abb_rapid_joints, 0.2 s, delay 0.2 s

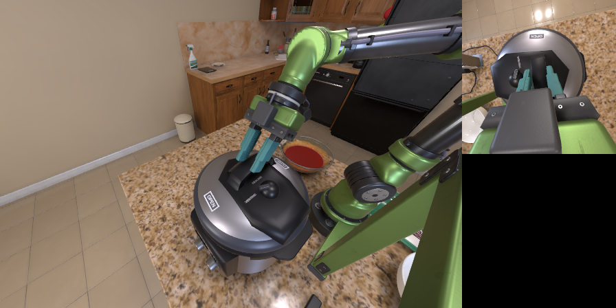R joints -39 -18 0 116 7 75 -81, 192 267 323, 1 54 -84, 100 -1 0, 32. Camera 43 446 552, 56 -48 -68, -65 -76 0
MoveAbsJ [-38.6,-17.9,-0.5,115.5,7.1,74.7,-81.0], vmax, fine, tool0;
g_MoveTo 31.7;

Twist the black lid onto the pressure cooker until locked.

MoveAbsJ [-33.3,-22.6,7.0,118.5,5.1,67.8,-59.9], vmax, fine, tool0;
g_MoveTo 0.0;
